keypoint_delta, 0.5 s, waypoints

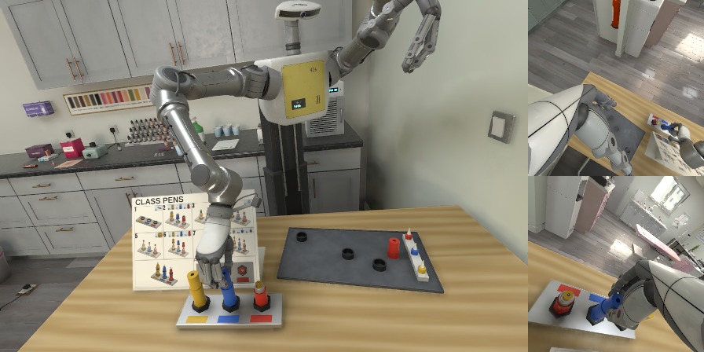R -159 479 498, 0 100 0, -36 0 -93, 20, tips 15 32 134, 27 67 136, 7 68 135, -11 44 67. L 251 7 604, -67 73 12, -52 -59 62, 104, tips 9 10 133, 25 -112 135, 6 -113 135, -11 -113 131. Base. Camera 593, -5 40 91, 99 12 0

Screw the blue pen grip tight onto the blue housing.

R501501499509499470489499533t502522493i497488496m499491496r500501494 L501500499 B500500500
